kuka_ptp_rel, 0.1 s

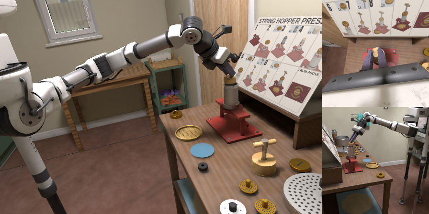R joints -72 91 76 97 119 77 -49, 845 275 235, 59 28 -76, 41 -91 -1, 15. Torso joints 672. Base. Camera 593 -474 467, -2 92 -40, 99 -5 -15

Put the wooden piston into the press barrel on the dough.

PTP_REL {A1 -0.04, A2 -0.22, A3 0.20, A4 0.05, A5 0.24, A6 -0.18, A7 -0.05}
GRIP(0.1)
